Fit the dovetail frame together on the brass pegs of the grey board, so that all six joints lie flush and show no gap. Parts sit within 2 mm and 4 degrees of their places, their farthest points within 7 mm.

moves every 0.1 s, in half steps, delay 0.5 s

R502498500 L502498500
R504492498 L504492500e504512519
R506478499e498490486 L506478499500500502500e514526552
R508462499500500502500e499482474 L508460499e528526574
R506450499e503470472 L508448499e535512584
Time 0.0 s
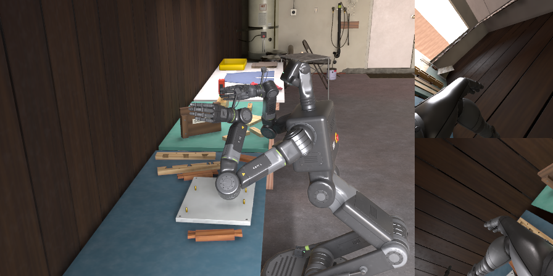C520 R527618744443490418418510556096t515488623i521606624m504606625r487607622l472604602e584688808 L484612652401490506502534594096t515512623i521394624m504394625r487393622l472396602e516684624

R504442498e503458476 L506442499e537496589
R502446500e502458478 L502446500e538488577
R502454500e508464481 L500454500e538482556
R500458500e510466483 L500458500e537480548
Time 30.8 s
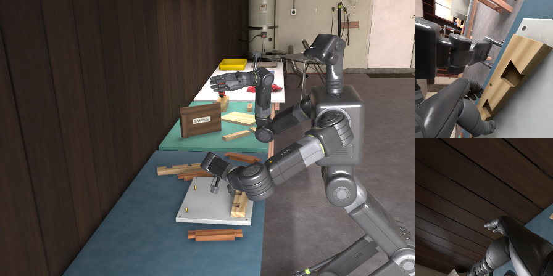C520 R517589673461490408408510538096t515488623i521605624m504606625r487607622l472604602e567666733 L530702642508583555401500515062t515492624i521414625m504414625r488415622l472413609e536648556

R485548531535494514500t500503500i500497500m500496500 L475440457506474499500e520468444
R487538525535494514500t500511499i500494500r500498500l500497501 L478456461506468499500
R490534521535492514500t499493499i500501500 L481468468506464499500
R490532521537492514500 L481474472506462501500
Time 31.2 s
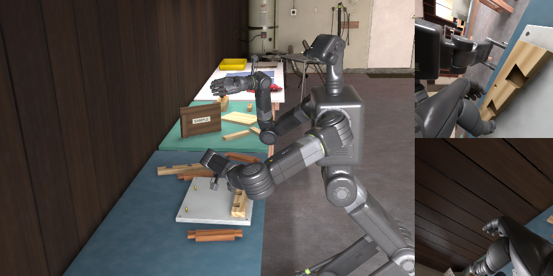C520 R514598678463497407407505537073t515502624i521590626m504592625r488592622l472596607e577672740 L529694640508583555401500514062t515492624i521415625m504414626r488415622l472413609e536644552

R492530521535492514500t500493500i500502500 L483478472506462501500
R492530521535492514500 L483478472508464501500
R492532521535490514500 L483480472508464503500
R490530519534490516500 L481480472506464503500
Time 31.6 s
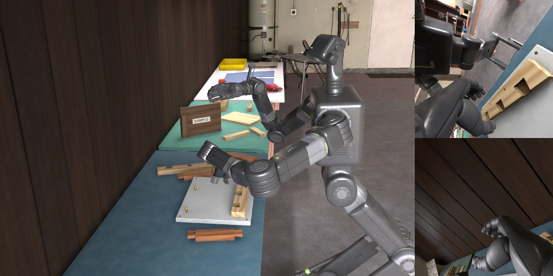C520 R511609684467516407406487532058t515513625i521585626m504588625r488589622l473590609e585671748 L524683632497581558400500495062t515492624i521415625m504414626r488415622l472413609e542639541

R490530519534490516500 L481480472506464503500
R490530519534488516500 L481482472506462503500
R492530521532488516500 L481482472506462505500e540478464
R492530521532488518500 L481480474506464505500
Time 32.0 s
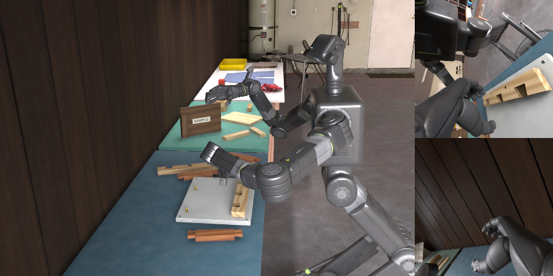C520 R508617689470537412406471520066t515506624i521587626m504588625r488589622l473590609e589667755 L519678626481578559405501468062t515492624i521415625m504414626r488415622l472413609e550637530

R492534519532488518500 L481480474506464505500
R490532517532486516500 L481482474506464505500
R490532519532486516500 L479482474503464506500
R490532521532486518500 L479482474503464506500
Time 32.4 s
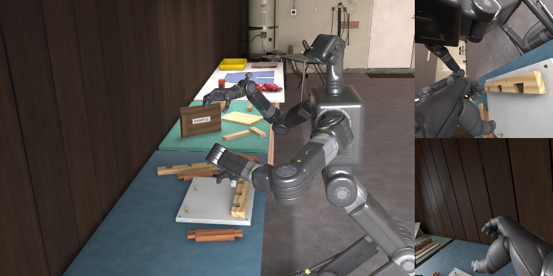C520 R506624693472554421410457503066t515506624i521587626m504588625r488588622l473590609e591664758 L514675620463576554418501443062t515492624i521415625m504414626r488415622l472413609e559634522

R492534519532486518500 L481482476503464506500
R492532519532486518500 L479482474503462506500
R492532519530484519500 L477478471503464506500
R492532517530484519500 L473474467501468506500
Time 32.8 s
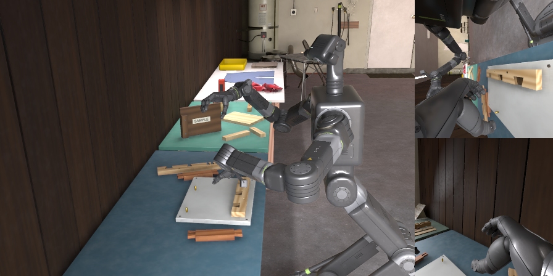C520 R504632698471568432416448484066t515506624i521587626m504588625r488588622l473590609e592662760 L509671614448572545435501424062t515492624i521415625m504414626r488415622l472413609e567630517

R490534517530484517500 L471476467502474504500
R490534519530484517500 L475480471502484502500
R492534519530482519500 L482486480
R492534519528482519500
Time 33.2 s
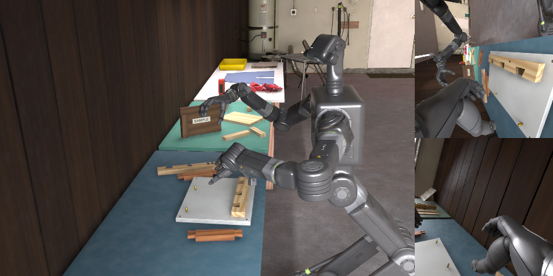C520 R501640702468578446426444463066t515506624i521587626m504588625r488588622l473590609e592662760 L503667608434569531458500409062t515492624i521415625m504414626r488415622l472413609e573627513

R492534519528482519500
R492534519528482519500
R492534519528482519500
R492534519528480519500
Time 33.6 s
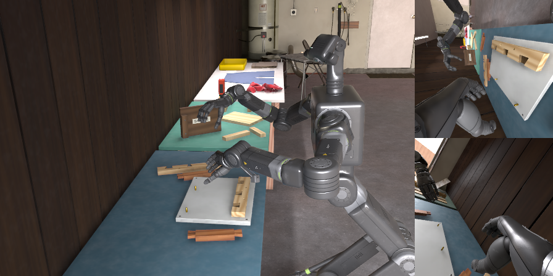C520 R499647707463584459439445443066t515506624i521587626m504588625r488588622l473590609e592662760 L498663601429567521473501404062t515492624i521415625m504414626r488415622l472413609e576625512

R492534519528480519500
R492532519526480519500
R494534519526480519500
R494536519526478519500
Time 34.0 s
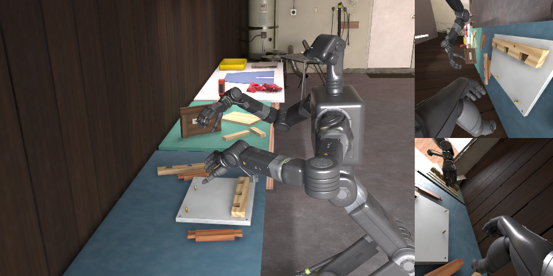C520 R497655711456585471456451425066t515506624i521587626m504588625r488588622l473590609e592662760 L497662600429567521473501404062t515492624i521415625m504414626r488415622l472413609e576625512

R492536517526478519500
R492536519526478519500
R490538519526478519500
R490542519524478519500
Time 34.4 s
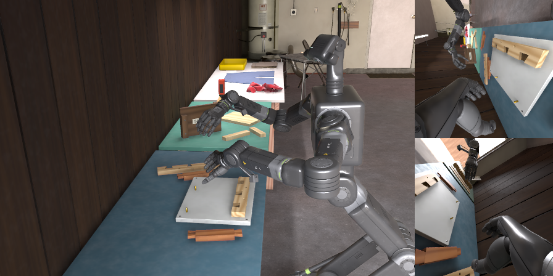C520 R495662715447583481474463411066t515506624i521587626m504588625r488588622l473590609e592663759 L497662600429567521473501404062t515492624i521415625m504414626r488415622l472413609e576625512

R488552521524478521500
R483564524524478521500
R479572522520480516500
R476574514513486511500
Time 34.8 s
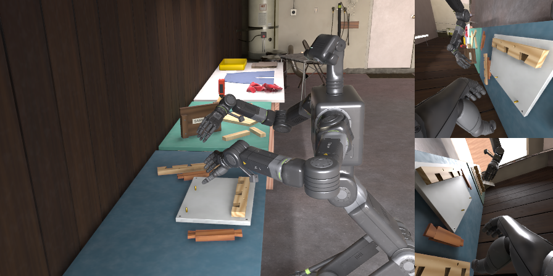C520 R492670719439578487493478403066t515506624i521587626m504588625r488588622l473590609e591664758 L497662600429567521473501404062t515492624i521415625m504414626r488415622l472413609e576625512

R481560506507492507500
R488538501
R494516501
R500504500
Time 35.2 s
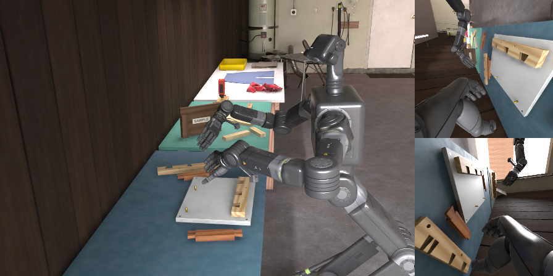C520 R489682724430570489511495401066t515506624i521587626m504588625r488588622l473590609e590666756 L497662600429567521473501404062t515492624i521415625m504414626r488415622l472413609e576625512

hold
hold
hold
hold
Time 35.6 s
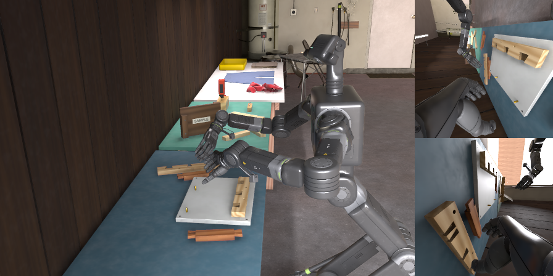C520 R485693725428568488517500401066t515506624i521587626m504588625r488588622l473590609e588669752 L497663600429567521473501404062t515492624i521415625m504414626r488415622l472413609e576625512

hold
hold
R502496500
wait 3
R494504501500500496500
R486510500501500492500
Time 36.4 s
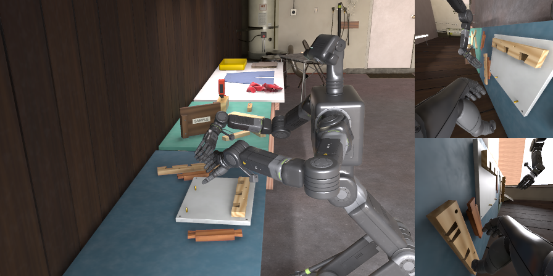C520 R485694725428568488516500401066t515506624i521587626m504588625r488588622l473590609e588669753 L497662600429567521473501404062t515492624i521415625m504414626r488415622l472413609e576625512

R478518500502500486500
R474524501502500480500
R472532499503502474500
R474536499505502474500
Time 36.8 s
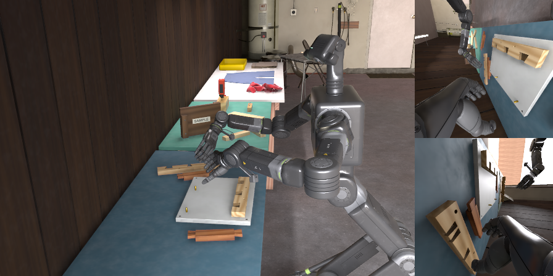C520 R484694725428569488516500401066t515506624i521587626m504588625r488588622l473590609e587668752 L497662600429567521473501404062t515492624i521415625m504414626r488415622l472413609e576625512

R482534500504502482500
R492526501t500503500i500499500m500497500r500497500l500495501
R500518500t500508500i500493500m500492500r500492500l500490501
R500508500t500512500i500489500m500488500r500488500l500487500
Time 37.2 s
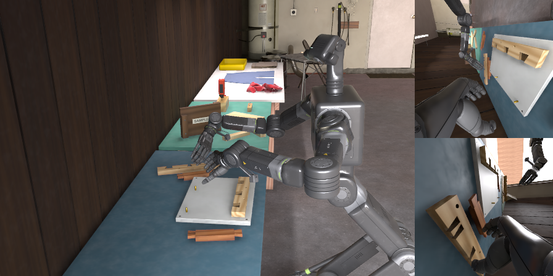C520 R479699725439578489516499401066t515506624i521587626m504588625r488588622l473590609e578665748 L497662600429567521473500404062t515492624i521415625m504414626r488415622l472413609e576625512

Rt500511500i500489500m500488500r500488500
Rt500504500i500495500m500495500r500495500l500497500
Rt500505499i500496499m500498499r500495500l500498500
Rt502524495i500488498m500494498
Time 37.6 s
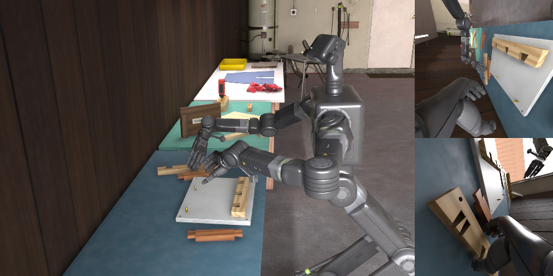C520 R477706725445583491515500401061t515509624i521585626m504584625r488585622l473585610e572663744 L497663600429567521473501404062t515492624i521415625m504414626r488415622l472413609e576625512

Rt503540488i499480495m500489497
Rt504544485i499477494m500487496
Ri499474494m500485496l500499500
R502494500t503540487i500475494r500497500l500497500
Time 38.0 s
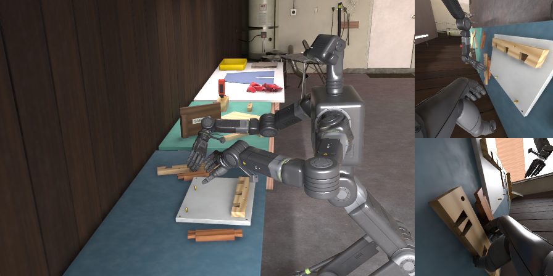C520 R477706725445583491515500401048t515514625i521577626m504577626r488575622l473576609e572663743 L497663600429567521473501404062t515492624i521415625m504414626r488415622l472413609e576625512

R502490500t503536489i500477495m501486497
R502476500t502532491i500479496m501487497r500498500
R502454502t502527493i499482496m501488497
R512434499t501523494i499484497m500489497
R531422495t501521496i499486498m500490498
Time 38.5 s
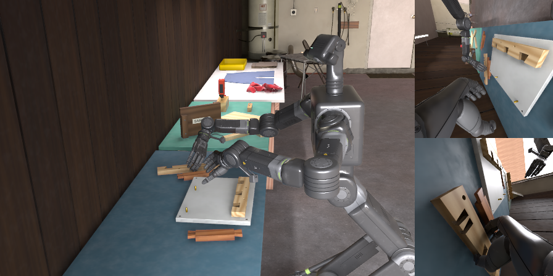C520 R477706725445583491515500401044t515518624i521577626m503578625r488572622l473574609e572663743 L497663600429567521473501404062t515492624i521415625m504414626r488415622l472413609e576625512

R553424492t501519496m500491498
R574436488t501520496
R582454485t501522496e565504547
R580464485t501524495i500485497m500491498
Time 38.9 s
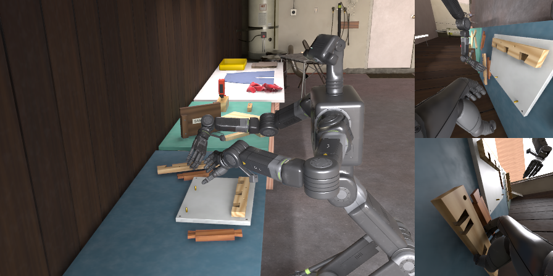C520 R477700725445583492515500401045t515517624i521577626m504578626r488569622l473572609e573661746 L497663600429567521473501404062t515492624i521415625m504414626r488415622l472413609e576625512

R566472487t501526494i500484497m500490497
R547482491t501527494
R525490495
R510494499
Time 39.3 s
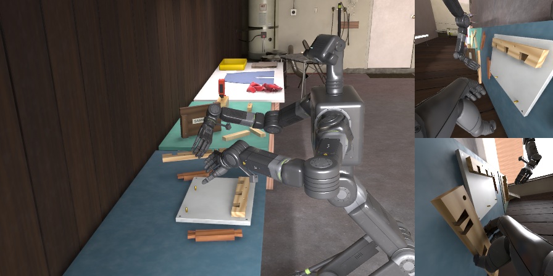C520 R489686723445583492515500401046t515516624i521577626m504577626r488569622l473572609e584662755 L497662600429567521473501404062t515492624i521415625m504414626r488415622l472413609e576625512

hold
hold
B500501500
B499506500
